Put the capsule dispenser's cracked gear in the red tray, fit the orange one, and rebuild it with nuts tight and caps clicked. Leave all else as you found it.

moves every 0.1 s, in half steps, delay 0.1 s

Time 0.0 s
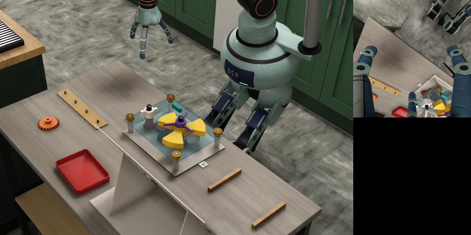C539 R478739653499600500574501433142t500418647i571541647m429541647e547631681

hold
B503502499
B511507496
B522514492
B533520488
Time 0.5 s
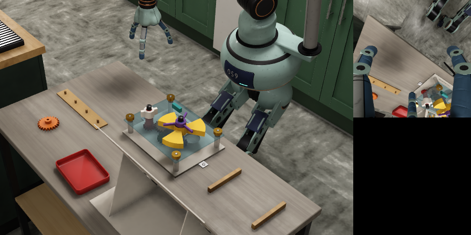C539 R477738649499600499573500432142t500418647i571541647m429541647e546631676

B541526485
B547529483
B551531482
B552532482
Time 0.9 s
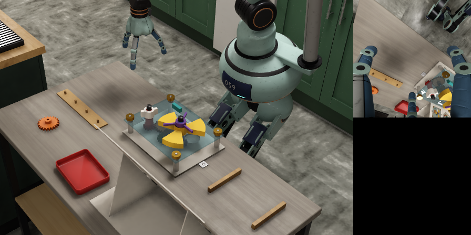C539 R470738631499600500570500428142t500418647i571541647m429541647e541631654

B550531482
B547529483
B541526485
B533521488
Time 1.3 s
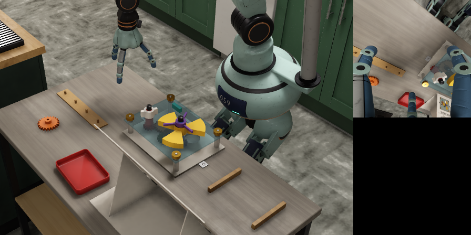C539 R462739611499600500566501425142t500418647i571541647m429541647e534631631

B523515491
B513508495
hold
hold
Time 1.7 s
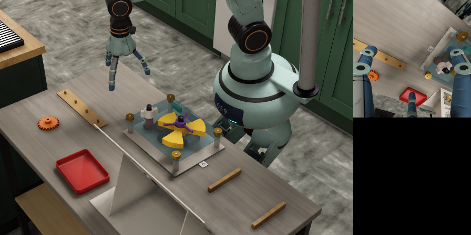C539 R459739605499600500564501423142t500418647i571541647m429541647e531631624

hold
hold
hold
hold
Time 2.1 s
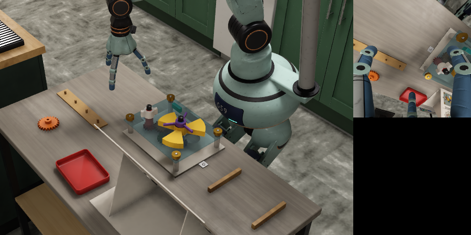C539 R459739606499600500564501423142t500418647i571541647m429541647e532631624

hold
R509492493500518500500t500511500i491495500m509495500
R521486483500538500500t500512500i490494500m510494500
R545490465500560500500t500511500i491495500m509495500
R566496447500580500500t500507499i491495499m509495499
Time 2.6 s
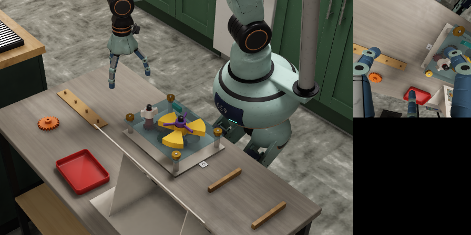C539 R462737603499600500548500412127t500429647i562536647m438536647e536630624

R579500436500594500500t500506500i491495500m509495500
R583502434500600498500t500505500i491495500m509495500
R585502434500600498500t500506500i490494500m510494500
R585500432500600498500t500507500i490494500m510494500
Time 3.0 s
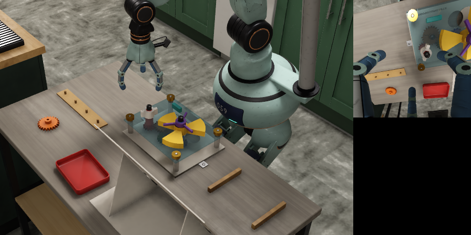C539 R477737591499600500488500401109t500435647i553531647m447531647e543628625

R585500432498600500500t500508500i490494500m510494500
R583502432498600500500t500508500i490494500m510494500
R581502436500598498500t500508500i490494500m510494500
R572502441500588498500t500508500i490494500m511494500
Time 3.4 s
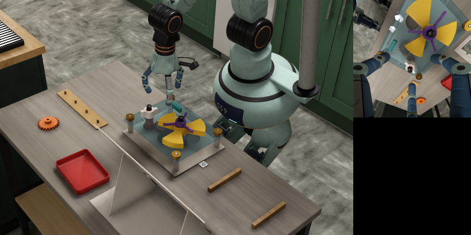C539 R496737576499600500423499436085t500444647i541524647m459524647e548626627

R551508458498562498500t500508500i489494500m511494500
R530514476498536498500t500511500i495497500m505497500
R513510491498516498500t500512500i495497500m504497500
R504504496t500512500m502499500
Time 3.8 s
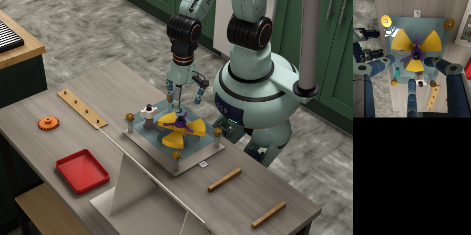C539 R508739566500600501402500480060t500455647i530517647m470517647e548627625

R500500498500500500500t500502500i495497499m505497499
Rt500506498i489494496m512494496
Rt500504499i496498499m504498499
R498502500t500504500i503502501m497502501
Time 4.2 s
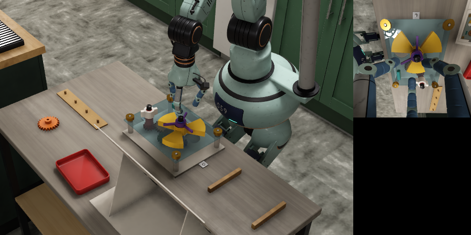C539 R508739566500600500402500482041t500466646i522513645m478513645e547627625

R498512498
R496524494
R495534490
R493540489
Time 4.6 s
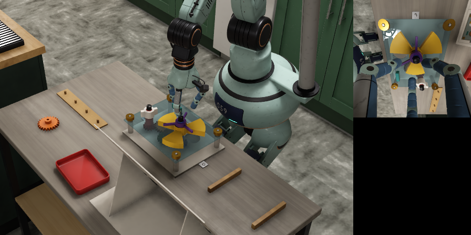C539 R508742565500600500402500482047t500468646i527516647m473516647e546627623

R495538492
R496534494
R498528496
R498522500
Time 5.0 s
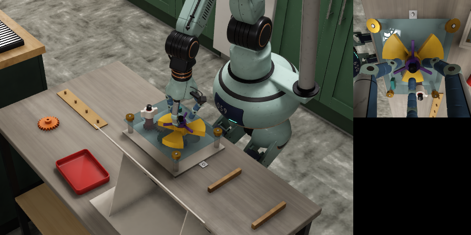C539 R506750563500600500402500482047t500468646i527516647m473516647e542630617

R500514500
hold
hold
Rt500506500i495497500m505497500
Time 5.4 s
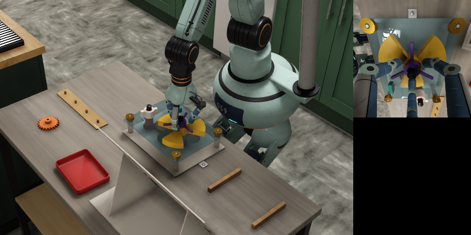C539 R506753563500600500402500482047t500468646i527516647m473516647e541631615

Rt500512500i489494500m511494500
Rt500512500i489494500m511494500
Rt500502500i497498499m503498499
Rt500504498i494496497m506496497
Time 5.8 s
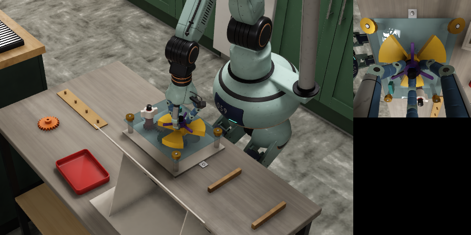C539 R506753563500600500402500482030t500477647i520512648m480512648e541631615

Rt500507496i489493494m510494494
Rt500509496
hold
hold
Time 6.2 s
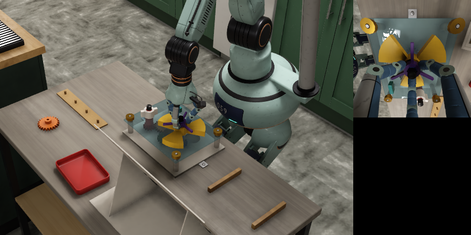C539 R506753563500600500402500482029t500478646i520511646m481511646e541631615

R500484500
R500466500
R500452500
R500450498
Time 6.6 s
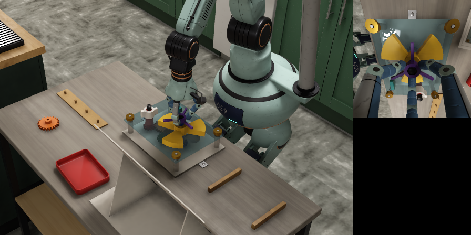C539 R506748563500600500402500482029t500478646i520511646m481511646e542630617

R509458491
R518474479
R531502462
R544528447
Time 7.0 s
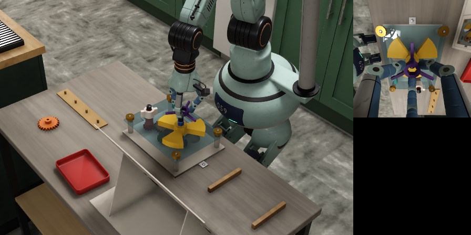C539 R510741558500600500402500482029t500478646i520511646m481511646e545628619

R555542436
R559546430
R559546430
R559546430
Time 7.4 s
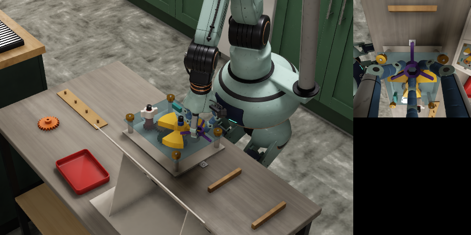C539 R521750545500600501402500482029t500478646i520511646m481511646e543632610

R561548428498500500500
R561546428
R559546428
R559546430
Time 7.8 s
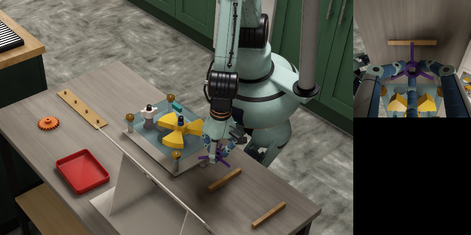C539 R535760529500600501402500482029t500478646i520511646m481511646e543639595

R559546430
R559546432
R546542445
R531538462
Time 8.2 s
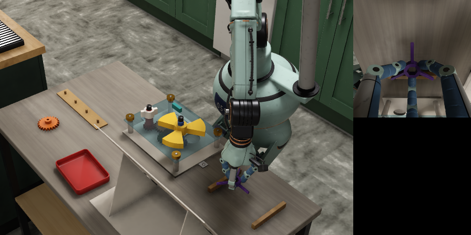C539 R548771513500600501402500482029t500478646i520511646m481511646e548651577

R515532481
R506524494
R500512500
hold
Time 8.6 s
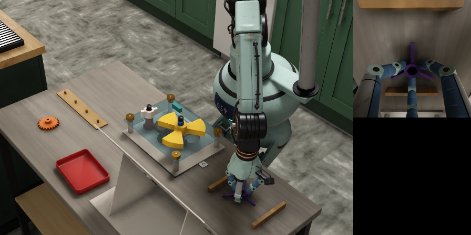C539 R551776510500600500402500482029t500478646i520511646m481511646e549654573

hold
hold
R500504500
R500506500
hold
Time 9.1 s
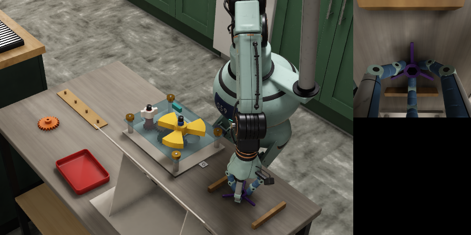C539 R551777510500600500402500482029t500478646i519511646m481511646e549654573

hold
Rt500504498i495497498m504497498
Rt500500501i499500500m501500500
Rt500498500i502501500m498501500
Rt500496500i504502500m496502500
Rt500491500i507504500m493504500
Rt500490501i509505501m492505501
Rt500490501i509505501m492505501
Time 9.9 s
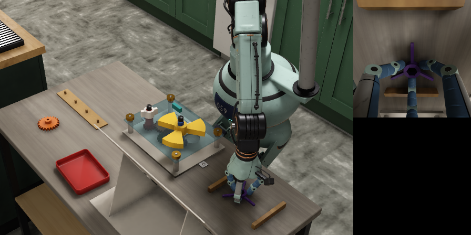C539 R551777510500600500402500482034t500475645i522512645m478512645e549654573

Rt500492501i508505502m493505502
Rt500494501i507504502m494504502
Rt500497500i504502501m497502501
Rt500505499i497498499m504498499
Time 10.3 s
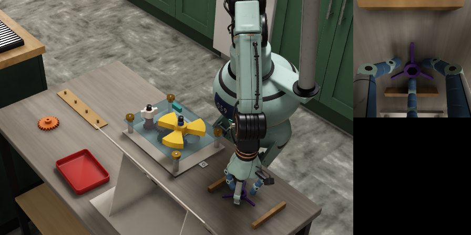C539 R551777510500600500402500482050t500465646i528516646m473516646e549654573

Rt500510498i491495498m509495498
Rt500511498i489494497m511494497
R500496500t500506499i492496498m507496498
R500478500t500499500i501501500m498501500
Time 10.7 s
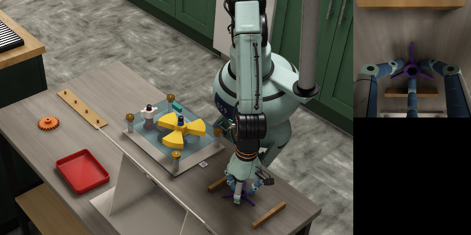C539 R551777510500600500402500482035t500472645i522512644m479512644e549655573

R493464508500506500500t500493502i508505503m491505503
R480462523500518500500t500492502i510506503m490506503
R465462542500528500500
R450460559500536500500
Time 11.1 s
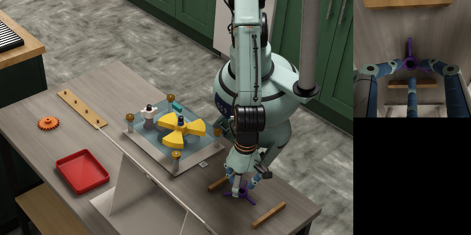C539 R549771513500600500401500488045t500468646i526515646m474515646e548650578

R441458570500540500500
R439458572502540500500m499500500
R439458572502540500500
R439460572502540502500
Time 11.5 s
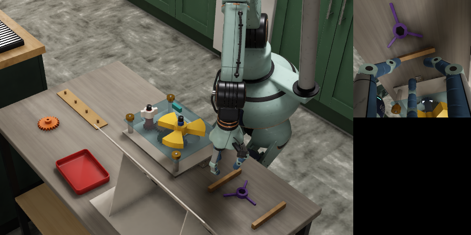C539 R535760529501600499402501521053t500466647i530517647m470517647e543639595

R439460572502540502500
R438458574502540500500
R439458572502540500500
R439460572502540500500
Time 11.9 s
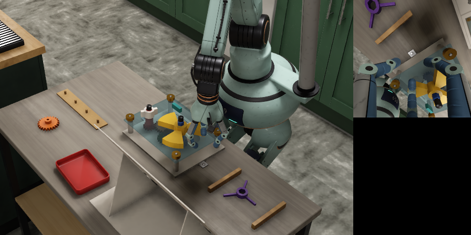C539 R523752543500600499412501547053t500466647i530517647m470517647e542633606

R443462568502538502500
R447464562502536502500
R458476549502528500500
R474494532502518500500
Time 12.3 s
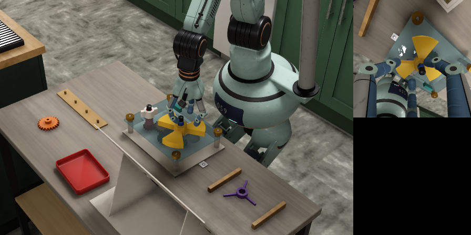C539 R510744558500600499429500570053t500466647i530517647m470517647e544629619

R487504513
R494504504500502500500
hold
hold
